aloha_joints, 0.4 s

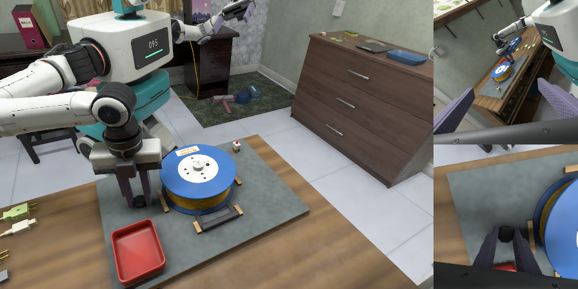R joints 100 83 -91 109 -86 98 -97, 384 -431 816, 0 0 -100, 84 55 0, 29. L joints -2 73 40 109 -29 87 -72, 323 271 1068, 12 -96 -26, -91 0 -42, 128. Torso joints 193. Base. Camera 676 -695 1282, -29 73 -62, 92 40 4
[-0.033, 1.280, 0.696, 1.907, -0.500, 1.510, -1.262, 1.00, 1.753, 1.441, -1.585, 1.897, -1.493, 1.716, -1.689, 0.22, 0.193, 0.000, 0.000, 0.000]

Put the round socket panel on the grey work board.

[-0.033, 1.281, 0.696, 1.907, -0.500, 1.510, -1.262, 1.00, 1.752, 1.441, -1.587, 1.897, -1.493, 1.714, -1.691, 0.37, 0.193, 0.000, 0.000, 0.000]
